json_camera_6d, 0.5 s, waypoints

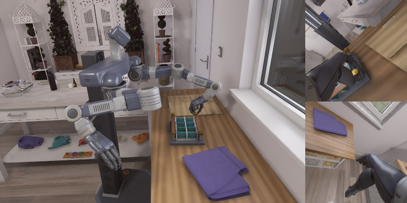R -186 245 853, 6 92 40, 90 13 -42, 96, tips 15 -12 123, 21 106 124, 4 106 125, -13 107 122, -28 104 102. L 308 77 1456, 1 91 42, 98 7 -19, 12, tips 17 -34 123, 23 -57 123, 7 -65 125, -10 -43 56, -22 -42 51. Base. Camera 755, -5 -92 -40
{"right": {"position": [-0.186, 0.245, 0.853], "rotation": [0.431, -0.380, 0.818, 0.901, 0.126, -0.416], "gripper": 0.096, "thumb": [0.015, -0.012, 0.123], "index": [0.021, 0.106, 0.124], "middle": [0.004, 0.106, 0.125], "ring": [-0.013, 0.107, 0.122], "little": [-0.028, 0.104, 0.102]}, "left": {"position": [0.308, 0.077, 1.456], "rotation": [0.202, -0.411, 0.889, 0.979, 0.074, -0.189], "gripper": 0.012, "thumb": [0.017, -0.034, 0.123], "index": [0.023, -0.057, 0.123], "middle": [0.007, -0.065, 0.125], "ring": [-0.010, -0.043, 0.056], "little": [-0.022, -0.042, 0.051]}, "base": [0.000, 0.000, 0.000]}

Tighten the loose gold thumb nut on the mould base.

{"right": {"position": [-0.187, 0.245, 0.853], "rotation": [0.431, -0.382, 0.818, 0.901, 0.126, -0.416], "gripper": 0.096, "thumb": [0.015, -0.012, 0.123], "index": [0.021, 0.106, 0.124], "middle": [0.004, 0.106, 0.125], "ring": [-0.013, 0.107, 0.122], "little": [-0.028, 0.104, 0.102]}, "left": {"position": [0.305, 0.080, 1.448], "rotation": [0.053, -0.403, 0.913, 0.998, 0.009, -0.054], "gripper": 0.016, "thumb": [0.016, -0.032, 0.123], "index": [0.023, -0.060, 0.123], "middle": [0.006, -0.068, 0.125], "ring": [-0.010, -0.043, 0.056], "little": [-0.021, -0.041, 0.052]}, "base": [0.000, 0.000, 0.000]}
